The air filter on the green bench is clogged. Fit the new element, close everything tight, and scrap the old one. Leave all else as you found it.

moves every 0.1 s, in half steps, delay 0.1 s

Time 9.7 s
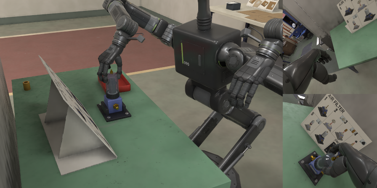C527 R472622534499600501435500424049t519515625i524580626m506579626r491541561l479540555e470562627 L577602446500600500582500557052t515487624i521420625m504420625r488419622l472417609e646613466

R500498504497456499500t499497500i500501500
R501500504499512498500t499497500i500501500m500502500
R503500501501562497500t499494500i500504500m500505500
R503498501500596500500t498495500i499505500m500506500r500500502l500500502e531442435
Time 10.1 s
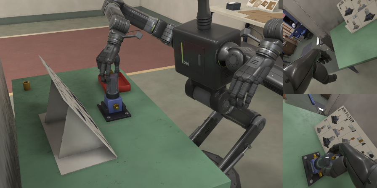C527 R472622534500600500451500413055t518512625i525582626m506581626r491541562l479540556e468567634 L577602446500600500582500557052t515487624i521420625m504420625r488419622l472417609e646613466

R501498502500616500500t498497500
R499496503500624500500t498499500i499501500m501501500e548442395
R499498503500628500500r499500502l500500501
R499498503501628502500t499500500l500500501
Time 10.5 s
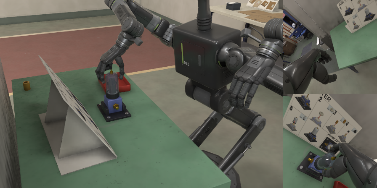C527 R472622534501600500405501470063t516508625i523586626m506586626r491541564l478540558e474557619 L577602446500600500582500557052t515487624i521420625m504420625r488419622l472417609e646613466

R499498503501628502500e547488386
R499498503502628499500r500500501
R501498502502626499500l501499501
R501500502502626499500
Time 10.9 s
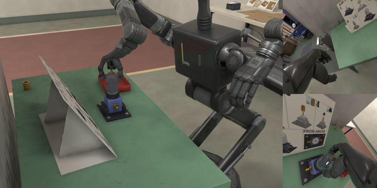C527 R472622534500600500414500551063t515508625i523586626m507585626r490540566l478540559e483553599 L577602446500600500582500557052t515487624i521420625m504420625r488419622l472417609e646612466

R501498502500626500500e520534427
R501498504500628500500t500503500i500498500m500495500
R501498504500626500500t500509500i500492500e516528451
R501500504500608500500t500504500i500491500m500494500e519516459
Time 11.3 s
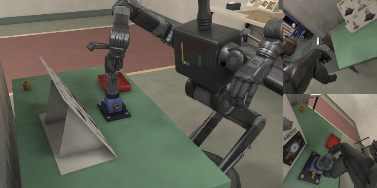C527 R472622534500600500481500598060t515509625i523584626m507583626r490540566l479539560e486560585 L577602446500600500582500557052t515487624i521420625m504420625r488419622l472417609e646612466

R499496503500566500500t500499499i500497499m500494499
R500496504t500500499i500499499m500498499
Rt501511499i500495499m499495499r500500498l500500499
Rt501524497i499488499m499490498r500500497l500500497
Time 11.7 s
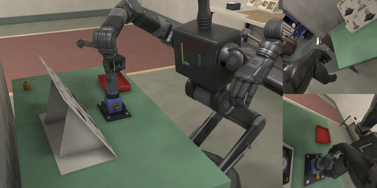C527 R472622534500600500520500598052t515511624i523578625m507578625r490540566l479539560e488562581 L577602446500600500582500557052t515487624i521420625m504420625r488419622l472417609e646612466

R501498502500496500500t502530495i499486498m499487497l501500497
R501500504500462500500t502526495i499489498m500489497r500500497e496498506
R501500504500418500500t502524496i499487498m500488497r500500497l501501497e490492519
R501498504500386500500t501520497i499490499m500491498
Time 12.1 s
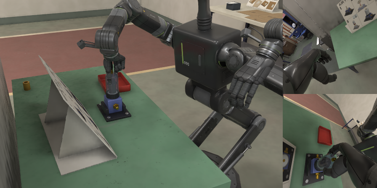C527 R472622534500600500506500600047t516514624i523576625m506576625r490540563l479539557e488562581 L577602446500600500582500557052t515487624i521420625m504420625r488419622l472417609e646612466

R500498504500374500500t499517497i499491498m500492498r500500497l500500498
R501498504500372500500t499515498i500493499m500494499r500500497l500500498
R501498504500372500500t498513498m501495499l500500498e485464569
R501498504500374500500t498512499i500494500r500501497l500501498
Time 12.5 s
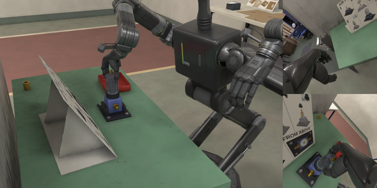C527 R472622534500600500431500573048t516513624i524576625m506576625r490540559l479539554e486556590 L577602446500600500582500557052t515487624i521420625m504420625r488419622l472417609e646612466

R501498504500374500500i499494499
R501500504500374500500t498511499m500495499l500501499e462496599
R501500504500374500500t497511499r500501499l500501499
R504498505500372500500
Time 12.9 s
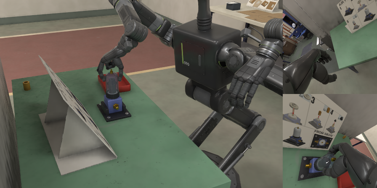C527 R472622533500600501400500499048t516513624i524576625m507577625r490541557l478541552e480553606 L577602446500600500582500557052t515487624i521420625m504420625r488419622l472417609e646612466

R502500506499374498500t498510499i499495499m500496499e451546610
R502500506497378499500t499504500i500497500m500498500
R502500506498382501500t500499500i500499500m500499500r500499500
R500500506498408501500t500498500i500501500m500500499
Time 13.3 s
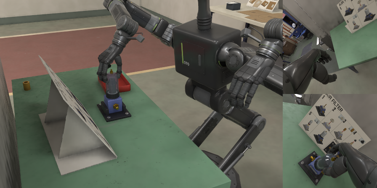C527 R472622533500600501432501427049t516514625i524578625m507578626r490542557l478541551e471560626 L577602446500600500582500557052t515487624i521420625m504420625r488419622l472417609e646612466

R500500506498446501500t500497500m500501500
R503498503499500498500t500497500i500501500
R505498502499552498500t500495500i500502500m500504500e517464472
R505498502500588500500i500506500m500507500r500499502l500500503
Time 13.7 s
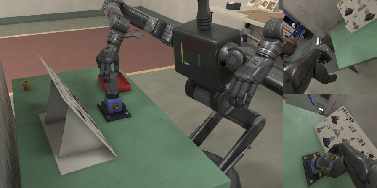C527 R472622534500600500452500412055t516511625i524581625m507580626r490541557l478541551e468567634 L577602446500600500582500557052t515487624i521420625m504420625r488419622l472417609e646613466

R501498504500610500500t499498500i499506500m500507500r500500505l500499503
R499498503500622500500m500503500r500500505l500498506e547442397
R496498501500626500500i500501500r500500503
R498498501501628502500i500499500r500500502l501499504
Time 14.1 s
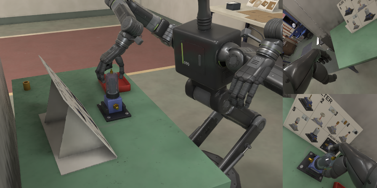C527 R472622534501600500406501466064t515508625i523587625m507587625r490540561l478540556e474557620 L577602446500600500582500557052t515487624i521420625m504420625r488419622l472417609e646613466

R501498502501626502500r500500502e549484386
R501498504503628501500l501500502
R501498504502628499500r500500502
R501498502500626500500r500500502l500500501
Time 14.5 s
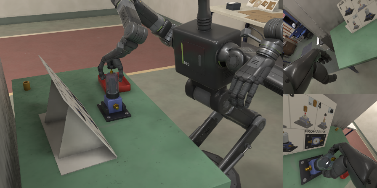C527 R472622534500600500412500547063t515508625i524586625m507586625r491540564l479539559e483552600 L577602446500600500582500557052t515487624i521420625m504420625r488419622l472417609e646612466

R499500503500626500500e519536425
R501498502500624500500t500503500i500497500m500497500
R501498504499626498500t500504500i500495500m500495500e511534449
R501498504500614500500t500504500i500495500m500495500e517520460
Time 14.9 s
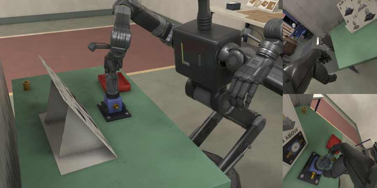C527 R472622534500600500477500597060t515509625i523584625m507585625r491540565l479539560e487559586 L577602446500600500582500557052t515487624i521420625m504420625r488419622l472417609e646612466

R499498503500574500500t500504500i500495500m500495500
Rt500499500i500495500m500495500
Rt500504500i500499500m500498500
Rt501514498i500495499m499495498r499500498l500500498
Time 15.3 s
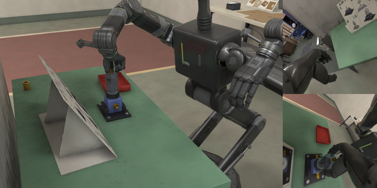C527 R472622534500600500520500598052t515511625i524578625m507579625r491540565l479539560e489562581 L577602446500600500582500557052t515487624i521420625m504420625r488419622l472417609e646612466

Rt502527495i499489498m499490497r500500497
R501498504500472500500t502531493i499487498m499487496l501500497
R501498504500426500500t502527494i499489498m500489497r500500497l501501497e492492518
R502498506500390500500t501526495i499487498m500487497r500500497
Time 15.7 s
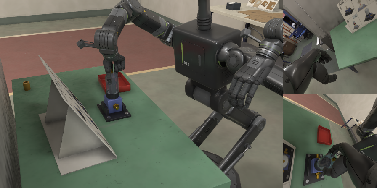C527 R472622533500600500509500600047t516515624i524577625m506577625r490540563l479539557e489561581 L577602446500600500582500557052t515487624i521420625m504420625r488419622l472417609e646612466

R500498506500376500500t500522496i499488499m500489498l501500498
R500496506500374500500t499519497i499490499m500490499r500500497l500500498
R501498504500372500500t499517498i499492499m501493499l500500498
R501498504500372500500t498514498i499494499m501495499r500501497l500500498e480470578
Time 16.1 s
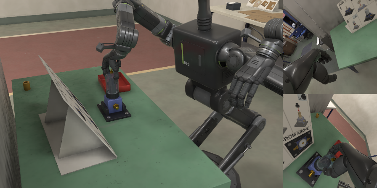C527 R472622534500600500435500576048t516514624i524576625m506576625r491540559l479540554e486556589 L577602446500600500582500557052t515487624i521420625m504420625r488419622l472417609e646612466

R501498504500372500500t498511499i499496499m500496499l500501498
R501498504500372500500t498510499m500497499
R502498506500374500500t497509499i499496500r499501499
R502498506500372500500t497511499i499495500m500495499r499502499l500501499e453524614
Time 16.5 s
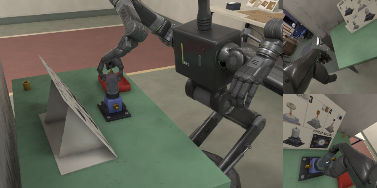C527 R472622533500600500400500503049t516513625i524577625m506577625r491541557l479541552e481553605 L577602446500600500582500557052t515487624i521420625m504420625r488419622l472417609e646612466

R502498506500372500500t498513498i499494499m500494499r499501500
R502498506500376500500t499506500i500497500m500497500
R500498506497382499500t500499500i500499500m500499500r501499500l500499501
R500498506497402499500t500498500i500499500m500500499r501499500e471554566
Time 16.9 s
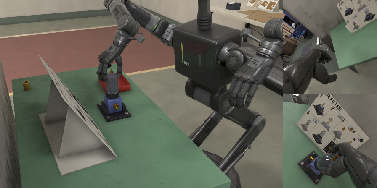C527 R472622533500600501429501429049t516514625i524579626m506579626r490542557l478542551e472559625 L577602446500600500582500557052t515487624i521420625m504420625r488419622l472417609e646612466

R500498506498438501500t500497500i500500499m500500499
R503498503498486501500t500497500i500501500m500502500
R505498502500542500500t500496500i500501500m500503500
R505498502500582500500t499496500i500505500m500507500r500500503l501500502
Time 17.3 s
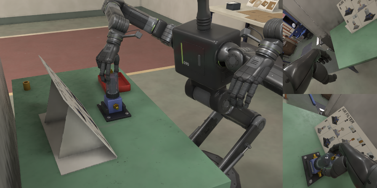C527 R472622534500600500455500411054t517511625i524581625m506580625r491541557l478540552e468566634 L577602446500600500582500557052t515487624i521420625m504420625r488419622l472417609e646613466

R503498501500608500500i499505500r500499504e537438422
R498498501500620500500m500503500l501499505
R496498501500626500500t499500500i500501500r499499505l500499504
R499498503501628502500r499500504l500499504e551464385
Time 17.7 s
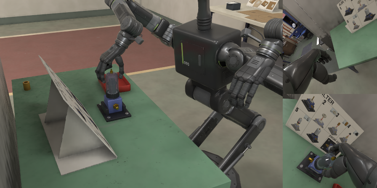C527 R472622534501600500407501462063t516508625i523586625m506586625r491540561l479540556e474557621 L577602446500600500582500557052t515487624i521420625m504420625r488419622l472417609e646613466

R500498504501626502500i500499500
R501496504501628502500r500500502l500500502
R501500504500628500500r500500502e538514401
R501500502500628500500
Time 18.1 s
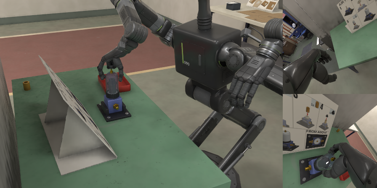C527 R472621534500600500410500544062t515508625i523585625m506586625r490540565l478539559e483552601 L577602446500600500582500557052t515487624i521420625m504420625r488419622l472417609e646612466

R501500502501626497500
R501498502501626497500t500502500i500498500m500498500
R501498502500626500500t500504500i500495500m500495500e511538445
R500498504500620500500t500504500e518520457
